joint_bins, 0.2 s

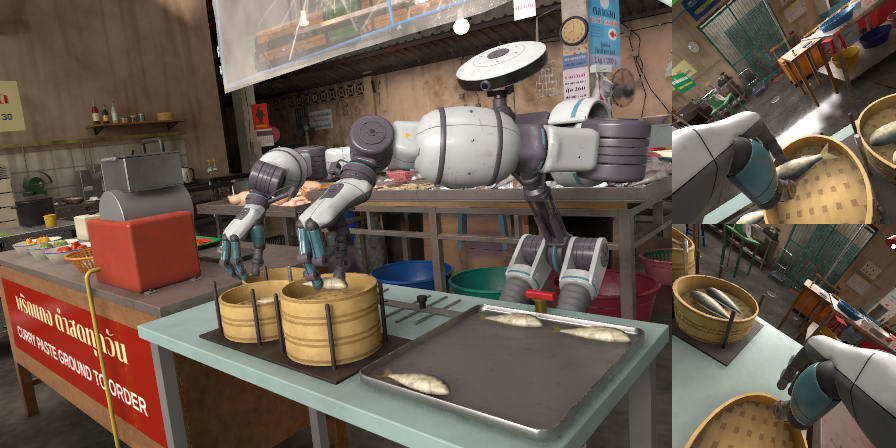R joints 129 64 -94 101 67 -60 44, 831 -366 75, 0 1 -100, 100 -1 0, 19, tips 22 38 153, 30 77 155, 5 77 154. L joints 126 28 -82 77 56 -72 52, 979 85 149, 6 3 -100, -100 0 -6, 16, tips 22 -33 153, 23 -83 155, 9 -56 78. Torso joints 292. Base. Camera 1598 749 379, -69 -71 -15, -70 71 -11

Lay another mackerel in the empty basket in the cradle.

128 128 128 128 128 128 128 40 128 128 128 128 128 128 128 128 128 123 128 127 130 121 130 135 1 129 126 128 128 128 128 128 128 128 128 128 128 128
